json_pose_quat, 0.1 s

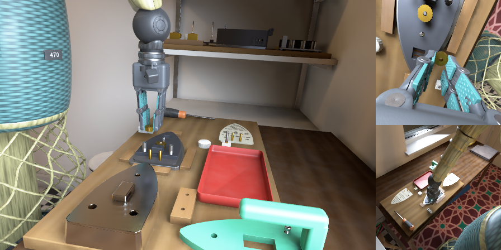R 511 -13 76, 1 -1 -100, -98 -18 -1, 21. Camera 798 -593 280, -29 90 -31, 94 32 5
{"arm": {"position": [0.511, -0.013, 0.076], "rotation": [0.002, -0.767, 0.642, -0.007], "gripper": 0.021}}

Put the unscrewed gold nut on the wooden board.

{"arm": {"position": [0.481, -0.001, 0.057], "rotation": [0.001, -0.767, 0.641, -0.005], "gripper": 0.000}}
